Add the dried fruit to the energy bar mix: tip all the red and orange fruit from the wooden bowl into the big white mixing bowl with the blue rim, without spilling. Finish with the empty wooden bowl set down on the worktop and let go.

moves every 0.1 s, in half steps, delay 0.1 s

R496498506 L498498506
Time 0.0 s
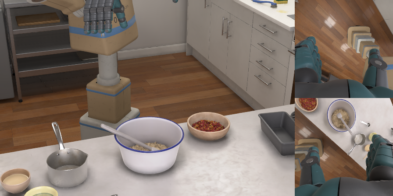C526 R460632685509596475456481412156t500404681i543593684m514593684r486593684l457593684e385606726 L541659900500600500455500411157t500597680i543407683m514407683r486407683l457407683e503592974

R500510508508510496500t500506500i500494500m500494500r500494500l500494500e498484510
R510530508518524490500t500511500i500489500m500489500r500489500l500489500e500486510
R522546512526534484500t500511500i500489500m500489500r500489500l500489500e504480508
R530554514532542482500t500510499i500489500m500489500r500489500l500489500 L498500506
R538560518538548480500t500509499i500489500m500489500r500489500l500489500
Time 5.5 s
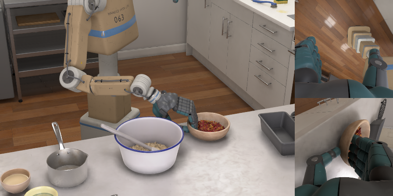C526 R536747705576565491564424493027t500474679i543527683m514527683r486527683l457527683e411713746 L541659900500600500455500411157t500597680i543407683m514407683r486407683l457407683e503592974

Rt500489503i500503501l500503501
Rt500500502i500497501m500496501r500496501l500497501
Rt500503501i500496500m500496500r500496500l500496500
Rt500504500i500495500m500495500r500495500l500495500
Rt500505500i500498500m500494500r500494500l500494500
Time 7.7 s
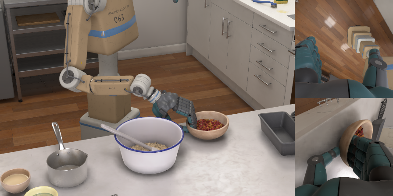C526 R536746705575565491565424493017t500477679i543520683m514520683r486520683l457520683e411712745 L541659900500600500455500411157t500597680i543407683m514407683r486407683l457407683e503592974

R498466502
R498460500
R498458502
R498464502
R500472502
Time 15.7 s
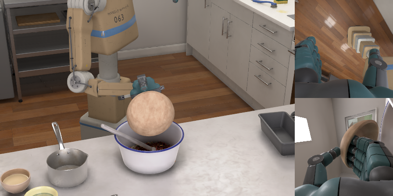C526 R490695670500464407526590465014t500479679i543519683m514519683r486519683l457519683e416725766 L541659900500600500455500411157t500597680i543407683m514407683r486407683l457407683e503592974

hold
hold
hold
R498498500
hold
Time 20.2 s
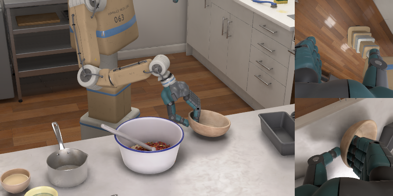C526 R537743705550586489586450497014t500479678i543519683m514519683r486519683l457519683e430709742 L541659900500600500455500411157t500597680i543407683m514407683r486407683l457407683e503592974

R496522502
R496516500 L496498506
R498512500500500500500
R498508500
R498506500
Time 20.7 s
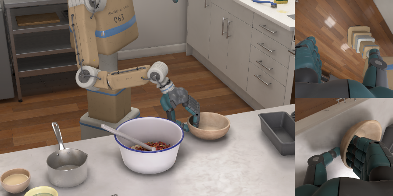C526 R537747705552585490585448496014t500479679i543519682m514519682r486519682l457519682e429710744 L541659900500600500455500411157t500597680i543407683m514407683r486407683l457407683e503591974

hold
hold
hold
hold
hold
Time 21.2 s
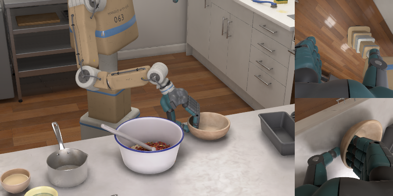C526 R537747705552585490585447496014t500479679i543519682m514519682r486519682l457519682e429710744 L541659900500600500455500411157t500597680i543407683m514407683r486407683l457407683e503591974

hold
hold
R498496500500500500500
hold
hold
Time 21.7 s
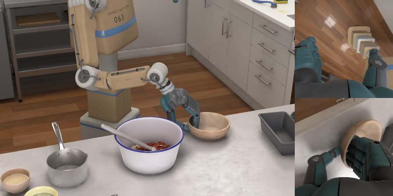C526 R537747705552585491585447495014t500479679i543519682m514519682r486519682l457519682e429710743 L541659900500600500455500411157t500597680i543407683m514407683r486407683l457407683e503591974

hold
R498496502500500500500
hold
R498496500498500500500
hold
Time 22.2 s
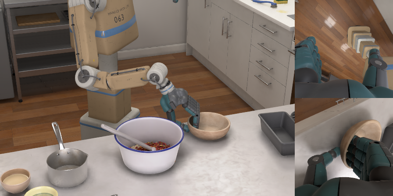C526 R537747705553584491584447495014t500479679i543519682m514519682r486519682l457519682e428710743 L541659900500600500455500411157t500597680i543407683m514407683r486407683l457407683e503591974

hold
hold
hold
hold
hold
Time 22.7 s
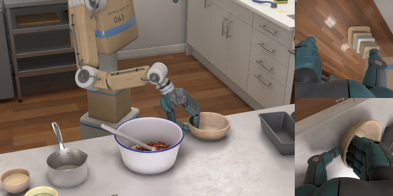C526 R537747705553584490585447495014t500479679i543519682m514519682r486519682l457519682e428710743 L541659900500600500455500411157t500597680i543407683m514407683r486407683l457407683e503591974

R498498502500500500500t500511496i500495498m500495498r500495498l500495498
Rt500503499i500499500m500499500r500499500l500499500
Rt500499500i500501500m500501500r500501500l500501500
R498496500t500499500i500502500m500502500r500502500l500502500
Rt500498500i500502500m500502500r500502500l500502500
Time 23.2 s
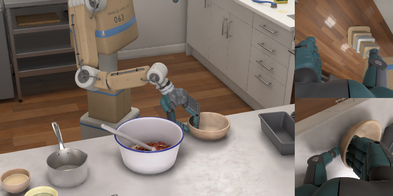C526 R537747705553584491584447495018t500477679i543520683m514520683r486520683l457520683e428710743 L541659900500600500455500411157t500597680i543407683m514407683r486407683l457407683e503591974

Rt500498500i500503500m500503500r500503500l500503500
Rt500492500i500508500m500507500r500507500l500508500
Rt500484500i500514500m500513500r500513500l500514500
Rt500481501i500516501m500516501r500516501l500516501
Rt500486501
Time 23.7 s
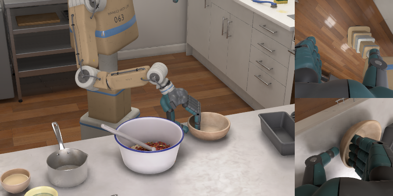C526 R538747705553584490584447496040t500467679i543532683m514532683r486532683l457532683e429710743 L541659900500600500455500411157t500597680i543407683m514407683r486407683l457407683e503591974

Rt500488501
Rt500488501
Rt500488501
Rt500487502
Rt500487502
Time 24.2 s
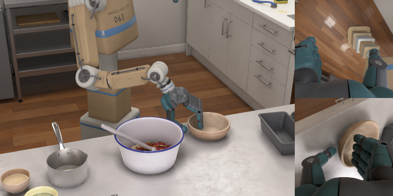C526 R538746705553584490584446496052t500461679i543539684m514539684r486539684l457539684e429710743 L541659900500600500455500411157t500597680i543407683m514407683r486407683l457407683e503591974

Rt500487502
R490506500t500487502
R486500500500500504500t500487502
R480488500498500506500t500487501
R476466500
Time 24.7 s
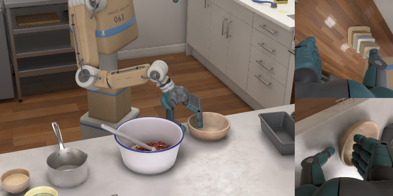C526 R536744705551585490586448496059t500454681i543539684m514539684r486539684l457539684e429709742 L541659900500600500455500411157t500597680i543407683m514407683r486407683l457407683e503591974

R472438502t500494500
R470414504t500504500
R472404504t500508500
R476404504
R480408502t500506499
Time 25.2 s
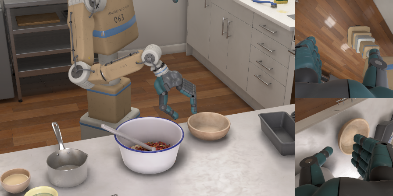C526 R529724706551585489586448496060t500453681i543539684m514539684r486539684l457539684e422700732 L541659900500600500455500411157t500597680i543407683m514407683r486407683l457407683e503592974

R486420502
R490436502
R494454502
R494472500t500501500
R496486500
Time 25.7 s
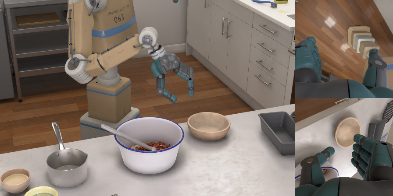C526 R527709706551586489586449496056t500457680i543539684m514539684r486539684l457539684e421691725 L541659900500600500455500411157t500597680i543407683m514407683r486407683l457407683e503591974

hold
R498496502
hold
hold
hold
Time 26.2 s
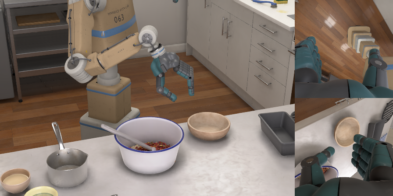C526 R527709706551586490586449496056t500457680i543539684m514539684r486539684l457539684e421691725 L541659900500600500455500411157t500597680i543407683m514407683r486407683l457407683e503591974

hold
R500496502
hold
hold
hold
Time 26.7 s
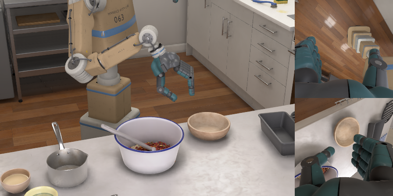C526 R527709706551586490586449496056t500457680i543539684m514539684r486539684l457539684e422691725 L541659900500600500455500411157t500597680i543407683m514407683r486407683l457407683e503591974

hold
hold
hold
hold
hold
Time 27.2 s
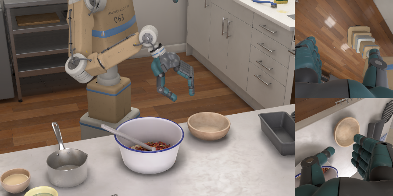C526 R527709706551586490586449496056t500457680i543539684m514539684r486539684l457539684e422691725 L541659900500600500455500411157t500597680i543407683m514407683r486407683l457407683e503591974

hold
hold
hold
hold
hold
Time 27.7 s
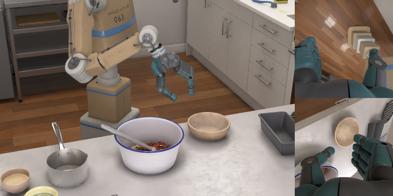C526 R527709706551586490586449496056t500457680i543539684m514539684r486539684l457539684e422691725 L541659900500600500455500411157t500597680i543407683m514407683r486407683l457407683e503591974

done
